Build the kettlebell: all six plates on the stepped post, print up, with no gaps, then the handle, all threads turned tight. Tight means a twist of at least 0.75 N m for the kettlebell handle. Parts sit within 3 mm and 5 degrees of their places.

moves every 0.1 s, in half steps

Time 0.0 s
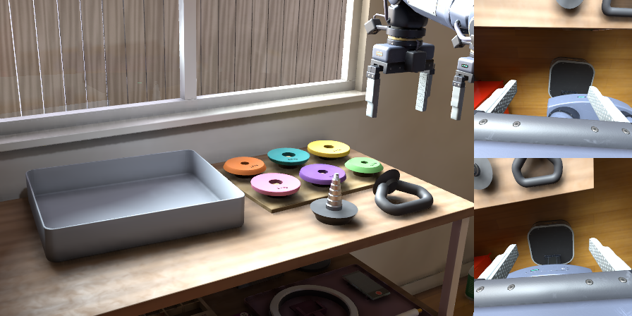C520 R635589568500600500590500544110e708530539 L578576524500600500590500544110e592524447

R501498498 L501498498
B504501501
B514503503
B528506505
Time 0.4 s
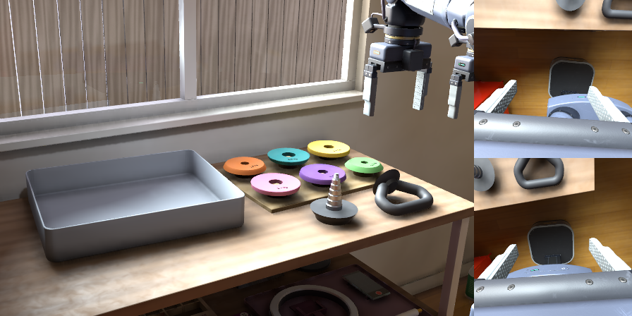C520 R633588570500600500590500544110e706530542 L576575526500600500590500544110e591524449

L498502503 B542509507
R498502503 B552511509
B558513510
B560513511
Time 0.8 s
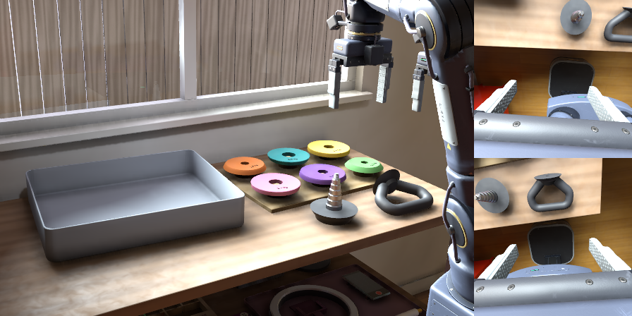C520 R616589587500600500589500546110e692530558 L561576541500600500589500546110e579524463

B560513511
B554512510
B545510508
B532507506
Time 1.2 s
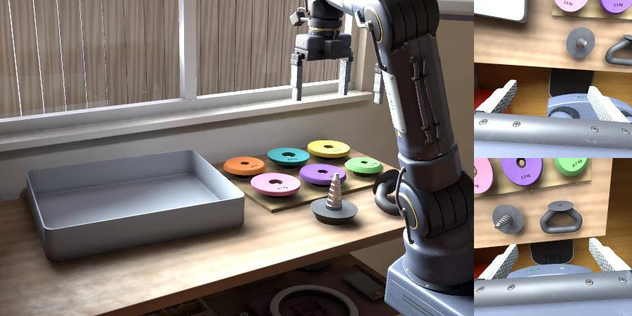C520 R599589603500600500587500549110e675530577 L544576556500600500587500549110e564524478

B518504503
hold
hold
hold
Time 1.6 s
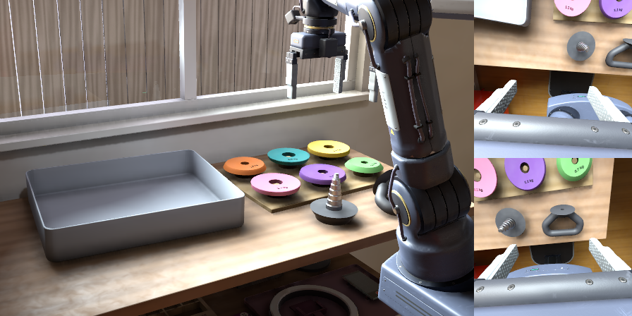C520 R597588604500600500587500549110e672530580 L543575557500600500587500549110e561524481

hold
hold
hold
hold
